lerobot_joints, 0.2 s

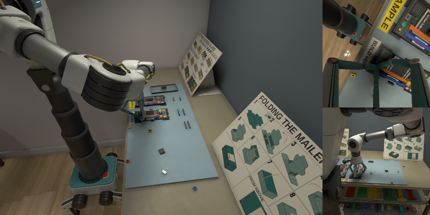R joints 67 32 -102 105 -116 73 -102, 366 -50 1, 0 0 -100, 100 1 0, 0, tips 0 -4 167, 5 3 168, -5 3 168. Torso joints 522. Base. Camera 432 -774 633, 6 79 -61, 99 -11 -4
{"j1.pos": 66.9, "j2.pos": 32.5, "j3.pos": -101.6, "j4.pos": 104.7, "j5.pos": -116.4, "j6.pos": 73.2, "j7.pos": -102.1, "grip.pos": 0, "thumb_x.pos": 0.0, "thumb_y.pos": -4.4, "thumb_z.pos": 167.4, "index_x.pos": 5.5, "index_y.pos": 3.3, "index_z.pos": 167.8, "middle_x.pos": -5.4, "middle_y.pos": 2.9, "middle_z.pos": 167.9, "t1.pos": 522.4, "forward.pos": 0.0, "left.pos": 0.0, "turn_left.pos": 0.0}

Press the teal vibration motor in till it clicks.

{"j1.pos": 66.0, "j2.pos": 32.1, "j3.pos": -102.0, "j4.pos": 103.4, "j5.pos": -117.0, "j6.pos": 72.3, "j7.pos": -102.6, "grip.pos": 0, "thumb_x.pos": 0.0, "thumb_y.pos": 1.5, "thumb_z.pos": 164.0, "index_x.pos": -1.5, "index_y.pos": -1.1, "index_z.pos": 163.6, "middle_x.pos": 1.7, "middle_y.pos": -1.3, "middle_z.pos": 163.6, "t1.pos": 522.2, "forward.pos": -0.1, "left.pos": 0.1, "turn_left.pos": 0.0}
